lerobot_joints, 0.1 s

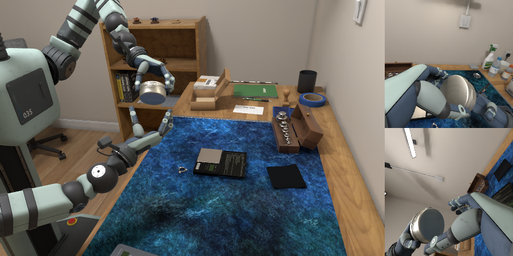R joints 62 50 93 107 -28 -14 14, 508 -31 245, -15 81 57, 92 32 -22, 81, tips 13 -10 103, 17 87 105, 3 84 106, -12 84 103. L joints 153 33 39 127 13 16 31, 498 23 288, 17 -82 -55, -98 -20 -1, 65, tips 14 -1 105, 17 -79 105, 3 -79 105, -11 -75 102. Torso joints 611. Camera 771 -644 562, -22 84 -49, 97 22 -5
{"right_j1.pos": 62.3, "right_j2.pos": 50.1, "right_j3.pos": 93.4, "right_j4.pos": 107.5, "right_j5.pos": -27.6, "right_j6.pos": -14.3, "right_j7.pos": 14.4, "right_grip.pos": 100, "right_thumb_x.pos": 12.6, "right_thumb_y.pos": -10.2, "right_thumb_z.pos": 103.3, "right_index_x.pos": 17.4, "right_index_y.pos": 86.6, "right_index_z.pos": 105.0, "right_middle_x.pos": 3.4, "right_middle_y.pos": 83.6, "right_middle_z.pos": 105.8, "right_ring_x.pos": -11.6, "right_ring_y.pos": 84.4, "right_ring_z.pos": 103.4, "left_j1.pos": 152.8, "left_j2.pos": 33.4, "left_j3.pos": 39.3, "left_j4.pos": 126.7, "left_j5.pos": 12.9, "left_j6.pos": 16.0, "left_j7.pos": 30.5, "left_grip.pos": 81, "left_thumb_x.pos": 13.6, "left_thumb_y.pos": -1.1, "left_thumb_z.pos": 104.6, "left_index_x.pos": 17.5, "left_index_y.pos": -78.6, "left_index_z.pos": 105.5, "left_middle_x.pos": 3.5, "left_middle_y.pos": -79.5, "left_middle_z.pos": 105.1, "left_ring_x.pos": -10.9, "left_ring_y.pos": -74.8, "left_ring_z.pos": 102.0, "t1.pos": 610.8}

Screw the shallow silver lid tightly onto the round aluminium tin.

{"right_j1.pos": 62.4, "right_j2.pos": 50.0, "right_j3.pos": 93.4, "right_j4.pos": 107.5, "right_j5.pos": -27.6, "right_j6.pos": -14.1, "right_j7.pos": 14.3, "right_grip.pos": 100, "right_thumb_x.pos": 12.7, "right_thumb_y.pos": -10.2, "right_thumb_z.pos": 103.4, "right_index_x.pos": 17.6, "right_index_y.pos": 89.0, "right_index_z.pos": 104.1, "right_middle_x.pos": 3.3, "right_middle_y.pos": 89.8, "right_middle_z.pos": 105.0, "right_ring_x.pos": -10.6, "right_ring_y.pos": 89.9, "right_ring_z.pos": 101.9, "left_j1.pos": 152.9, "left_j2.pos": 33.5, "left_j3.pos": 39.3, "left_j4.pos": 126.7, "left_j5.pos": 12.9, "left_j6.pos": 15.9, "left_j7.pos": 30.6, "left_grip.pos": 63, "left_thumb_x.pos": 15.0, "left_thumb_y.pos": -46.1, "left_thumb_z.pos": 95.6, "left_index_x.pos": 16.9, "left_index_y.pos": -51.5, "left_index_z.pos": 103.5, "left_middle_x.pos": 3.6, "left_middle_y.pos": -65.6, "left_middle_z.pos": 103.9, "left_ring_x.pos": -9.9, "left_ring_y.pos": -67.8, "left_ring_z.pos": 101.9, "t1.pos": 610.9}
